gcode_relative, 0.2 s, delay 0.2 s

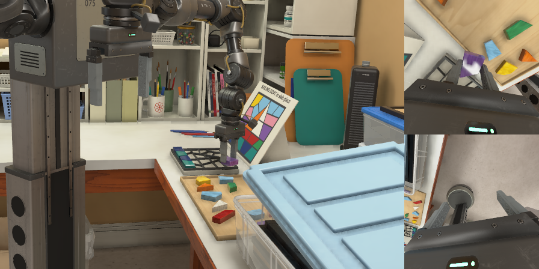R 512 -348 468, 0 0 -100, 0 -100 0, 110. L 167 556 79, 0 0 -100, -11 -99 0, 42. Base. Camera 1233 -1108 673, -56 79 -25, 81 59 5

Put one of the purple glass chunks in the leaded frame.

T2 G91 G1 X-27.2 Y6.6 Z-4.6 A0.0 B0.1 C-8.8 S32.5
